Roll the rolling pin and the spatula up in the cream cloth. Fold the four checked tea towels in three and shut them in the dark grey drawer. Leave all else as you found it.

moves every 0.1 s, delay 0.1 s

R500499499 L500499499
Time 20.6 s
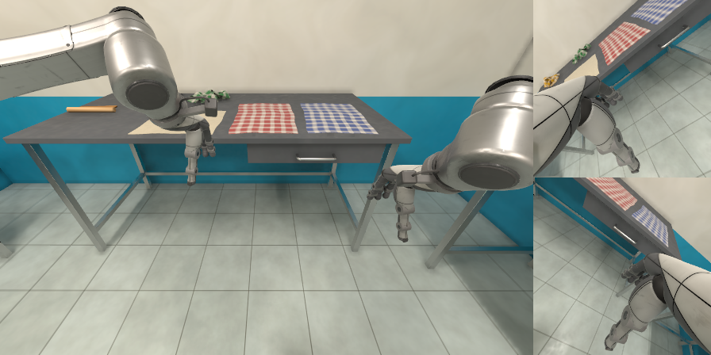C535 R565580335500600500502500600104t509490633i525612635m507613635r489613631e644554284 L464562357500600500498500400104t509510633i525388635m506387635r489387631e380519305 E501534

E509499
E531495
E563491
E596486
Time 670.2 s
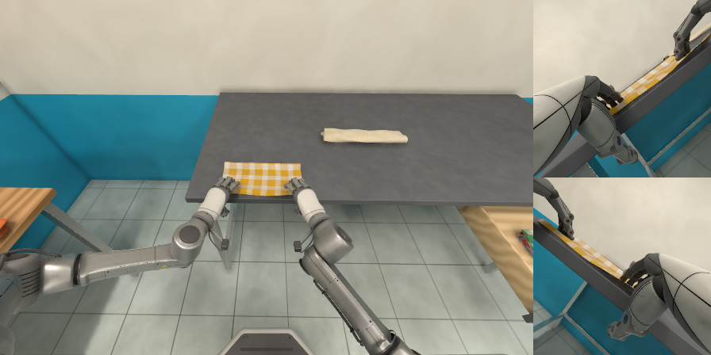C548 R523650362479575563476434571077t511505634i525599635m506599635r488597631e581645238 L470650363519576562477565428085t511498634i524395636m507399635r489402631e376607280 E500548

R500499496502500501500t501504500i500494500m500495500r500495500 L501499497503500499500t501496500i501510500m500505500r500505500
R499499497502500501500t501504500i500494500m500495500 L501499497503500499500t500497500i500509500m500505500r500504500
R499499497502500500500t501504500i500494500m500495500r500496500 L501499496t500497500i500504500m500505500r500504500
R500500497502500500500t501504500i500495500m500495500r500496500 L501499497502500500500t501497500i500504500m500505500r500504500
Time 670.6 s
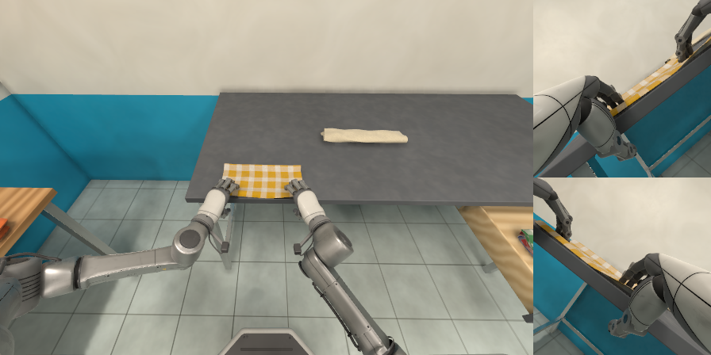C548 R523649361478573565477431569067t512510634i525594635m506594635r488592631e578645235 L470649362520573565478568430071t512492634i525405636m507404635r489407631e376608279 E500548

R500500497502500501500t501504500i500494500m500495500r500496500 L501499497503500500500t501497500i500504500m500505500r500505500
R500499497502500501500t501504500i500494500m500495500r500496500 L501499497503500499500t501497500i500504500m500505500
R500499497502500501500t501504500m500495500r500495500 L502498497502500499500t501496500i500504500m500505500r500504500
R500499497502500501500i500495500m500495500 L502498497502500499500t501496500i500504500m500505500r500504500
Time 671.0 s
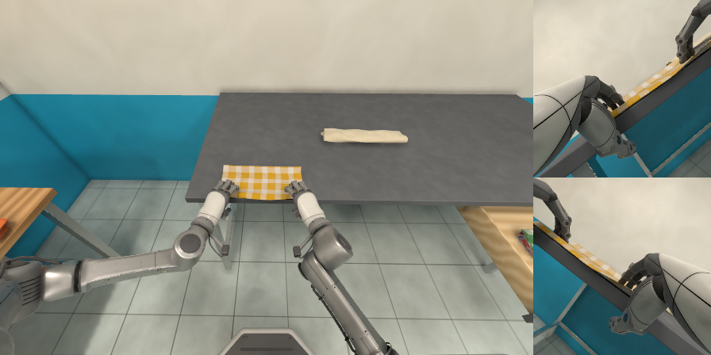C548 R522649360477570567477429566058t513515634i525589635m506589635r488588631e576646233 L470649361521570568479571433064t512488634i525408636m506409636r489412631e377610277 E500548

R500499497502500501500t501504500i500495500m500495500r500496500 L501499497503500499500t501496500i500506500m500505500r500505500
R500499497503500501500i500495500m500495500r500496500 L501499497503500499500t501496500m500505500r500504500
R500499498t500503500i500495500m500495500r500495500 L502498497502500499500t501496500i500505500m500506500r500505500
R500499498502500501500t500503501i500495500m500495500r500496500 L502498497502500499500t501496500i500505500m500506500e500499502
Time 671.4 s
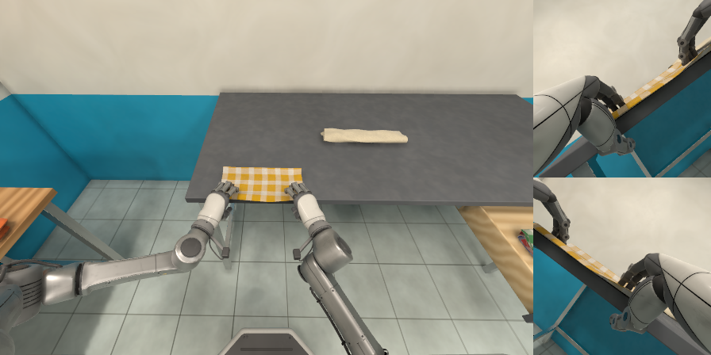C548 R522648359476567570478426564050t513519633i525585635m506585635r488583632e572646230 L471648360521567571480574436053t513483634i525414636m506414636r489417631e377611276 E500548

R500499497502500501500i500495500m500495500r500495500 L501498498503500499500t501496500i500505500m500506500r500505500e500499502
R500499496502500501500t501503500i500495500m500495500r500496500 L501498498t501496500i500506500m500506500
R500498496502501500500t501504500i500495500m500495500r500495500 L501499496502500500500t501496500i500506499m500506499r500504500
R500498496502501500500t501504500i500495500m500495500 L501499495502501500500t501496500i500506500m500507499r500504500
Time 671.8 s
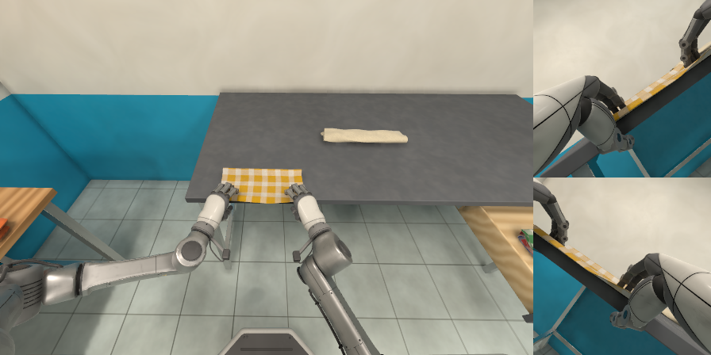C548 R522648358475565572479424561042t514522634i525581636m506580636r488579632e570646227 L471647359522565573481576438043t514478634i525419636m506419636r489422631e377611276 E500548

R500499495502500501500t501504500i500495500m500495500r500495500 L501499495502501499500t501496500i500506500m500506499r500504500
R500499494t501504500i500494500m500494500 L501499494t501496500m500506500r500503500
R500499494501500501500t501504500i500494500m500494500r500495500 L502498493501500500500t501496500i500507500m500506500r500504500
R500498495502500501500t501504500i500493499m500494499 L502498494501500500500t501496500m500506499
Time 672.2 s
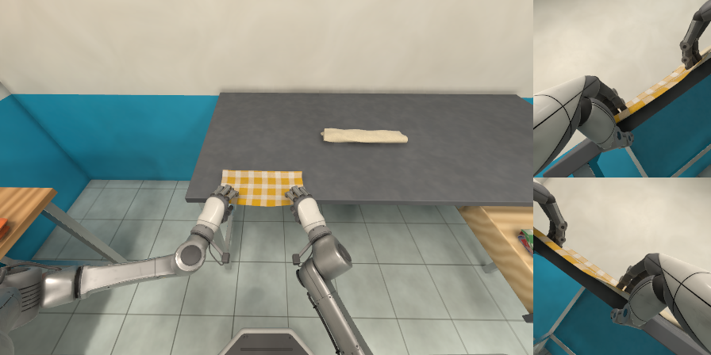C548 R522647356475563574480422560032t515527634i525576636m506576636r488574632e566646224 L471647357523563575481578440033t515473634i525424636m506424636r489426632e377611275 E500548

R500498495t500503499i499496499m500497499r500495499 L501499495501500500500t501496500i500507499m500507499r500504500
R500499497t501511497i499492498m500495498r500494499 L501499497501500500500t501496500r500503500
R500498498t500501500i500496500m500496500r500496500 L501498498t501496500i499506499m500506499r500504500
R501497499t500500501i500496500m500496500r500496500 L501497499i499506499m500506499r500504500
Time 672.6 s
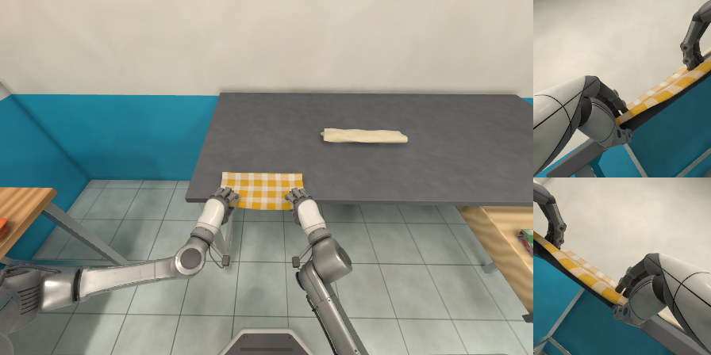C548 R521646355475562575480421558019t516535633i525570635m506571635r488569631e564646222 L471646356523561576481579442023t515469634i526430636m507429636r489431632e377612274 E500548

R501497499t500499501i500496500m500496500r500496500 L501497499t501497500i499506500m500506500r500504500
R500496499t500502501i500495500m500495500r500496500 L501497499t501497500i500505500m500505500r500503500
R500496499t501503500i500495500m500495500r500495500 L500496499t501496500i500506500m500506500r500504500
R500496499t501504500i500495500m500495500 L500497499
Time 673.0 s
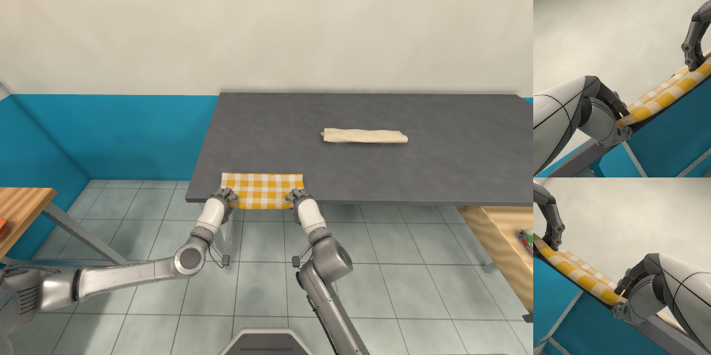C548 R521645355475562575480421558016t516533634i525566636m506566636r488565632e565646222 L472645356523561576481579442014t516465634i525435636m507434636r489435632e376612274 E500548

Rt501505500i500496500m500496500 L501497499t501496500
R501498499i500497500 Lt500495499i499505499m500503499r500503500
Rt500504499i499496499m500498499r500498500 Lt501486495i498510496m500506497r500506500
Rt501514496i498491497m500494498r500495500 Lt502479492i498514495m499509497r500507500
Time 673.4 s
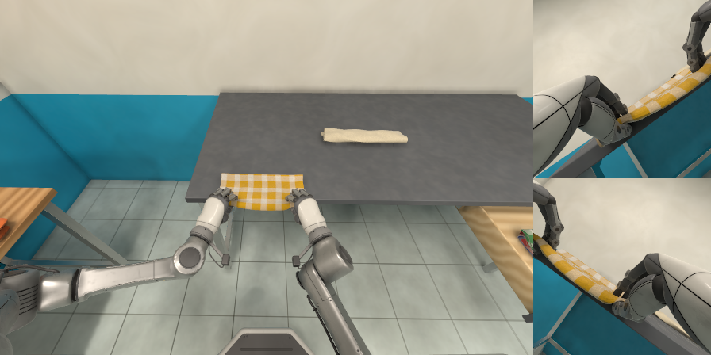C548 R521644355475562575480421558008t516538634i525562636m506562636r488562632e566646222 L472644355523561576481579442007t517461634i525439636m507438636r489439632e376611274 E500548

Rt502521492i498487495m500492497r500493500 Lt502480492i498514494m499509496
Rt502522491i498487495m500492497 L500501499t502480492i498515495
R500499500t502522491i498487495 L500501499t502480491i497515494
Rt502522491i498486495m500493497r500493497 Lt502480492m500508497r500506497
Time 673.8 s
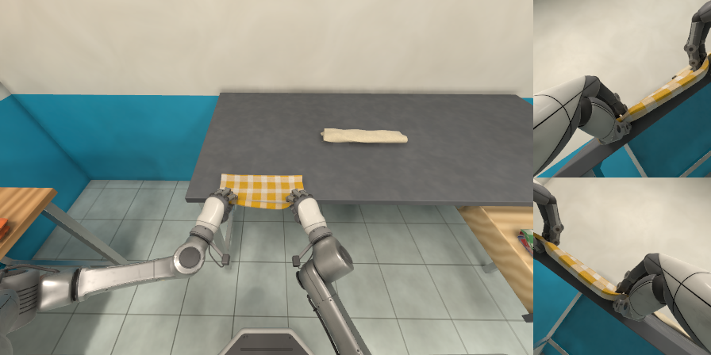C548 R521644355475561575480421558001t517542633i524559635m507559635r488558633e566646223 L472643356523561576481579442001t517457633i525440636m506440635r489443632e376611274 E500548

Rt502522491m499492497 Lt502479492i497515494
R501501499t502523490 Lt502479491
Rt502524490i497486494 Lt502479491i498516493m500509496r500504498
Rt502524490m500492496r501495498 Lt502479491
Rt503524490 Lt502479491r500503499
Rt503524490 Lt502479491i497516494
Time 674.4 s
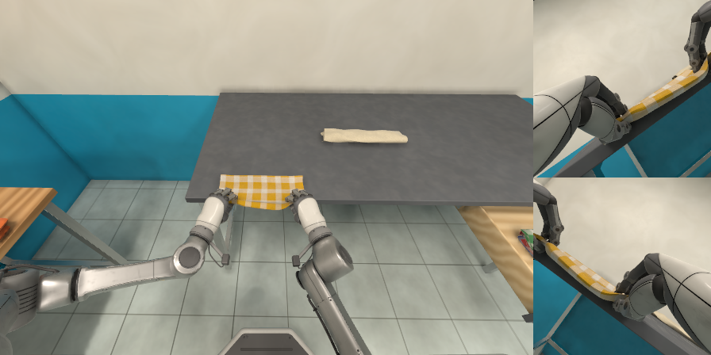C548 R521643355475561575480421558000t517542634i526558635m506558635r489556632e566646223 L472643356523561576481579442000t517457633i525440636m507440635r488445631e376611274 E500548

R501500499t503524490 L500501499t502479491
R501496498497500500500t503524490 L500497497497500500500t502479491
R501492495495500500500t503524490e526499509 L501493494494500500500t502478491i496516493
R501488492494500500500t502524490 L501488491493500500500t502478490i496516493
R501484490494500500500t502524490r500498499 L501484490494500500500t502478490r500502499
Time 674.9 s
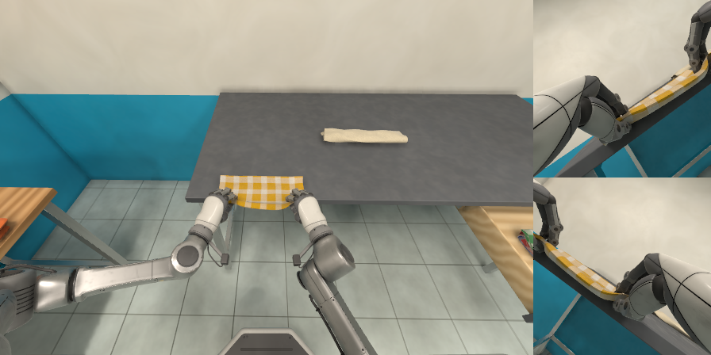C548 R521642354475564572480423561000t517542634i526558635m507559635r489553631e572646224 L472642354523564573482577439000t517457633i525440636m507441635r489447631e375610273 E500548

R501482490494500500500t502524490 L500482490494500500500t502478491e494490503
R501481491494500500500t502524490 L500481490494500500500t502478491e494489505
R501479492492500500500t502524490 L500479492493499500500t502478491e495489506
R501478493491500500500t502524490 L501478493492499500500t502478491e495488508
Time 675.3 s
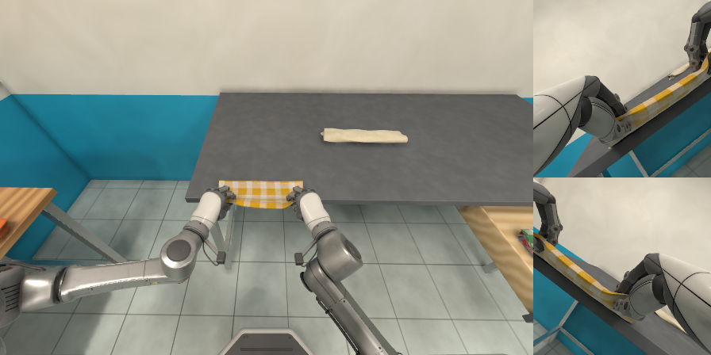C548 R521635350475571566480429568000t517542634i526558635m507559635r489551630e582644229 L472635350524571567482571432000t517457633i525441636m507441635r488448630e372606274 E500548

R501476493491500500500t502524490 L501476493491500500500t502478490
R501475494491500500500t502524490 L501476493491500500500t502478490
R500476495490500500500t502524490 L501476494491500500500t502478490
R500479496490500500500t502524490 L500478496491500501500t502478490
